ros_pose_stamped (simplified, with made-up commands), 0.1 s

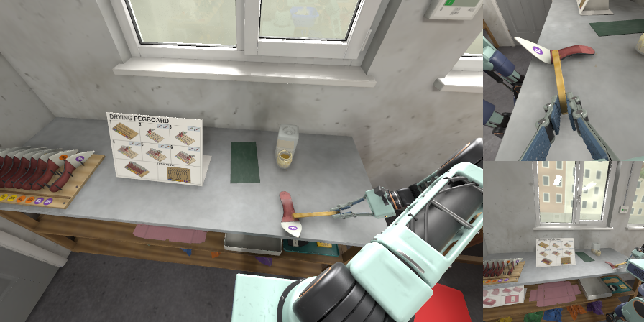R 398 -199 32, -2 79 -61, 97 17 18, 13. Base. Head 6 49. Camera -2 143 762, 66 7 -75, 10 -99 0
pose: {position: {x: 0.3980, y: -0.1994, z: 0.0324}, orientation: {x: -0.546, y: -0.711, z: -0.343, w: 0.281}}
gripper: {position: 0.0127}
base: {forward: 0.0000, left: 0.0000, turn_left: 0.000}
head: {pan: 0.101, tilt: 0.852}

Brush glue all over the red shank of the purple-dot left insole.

pose: {position: {x: 0.3957, y: -0.1818, z: 0.0311}, orientation: {x: -0.546, y: -0.711, z: -0.343, w: 0.282}}
gripper: {position: 0.0090}
base: {forward: 0.0000, left: 0.0001, turn_left: 0.000}
head: {pan: 0.098, tilt: 0.850}
